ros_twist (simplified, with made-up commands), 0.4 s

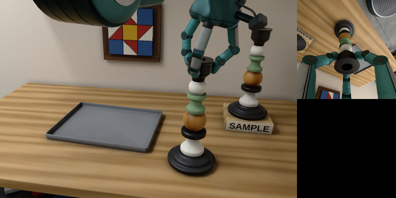R 666 -138 1092, 7 20 -98, -42 89 15, 42, tips 0 -29 151, 26 15 152, -25 15 152. Base. Camera 129 -210 1249, 87 30 -40, 33 -94 1

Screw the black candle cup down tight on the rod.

twist: {linear: {x: -0.001, y: 0.001, z: -0.014}, angular: {x: -0.01, y: 0.01, z: -0.52}}
gripper: {position: 0.027}
thumb: {thumb_x: 0.000, thumb_y: -0.002, thumb_z: 0.002}
index: {index_x: 0.000, index_y: 0.000, index_z: 0.000}
middle: {middle_x: 0.000, middle_y: 0.000, middle_z: 0.000}
cmd_vel: {linear: {x: 0.000, y: 0.000}, angular: {z: 0.000}}
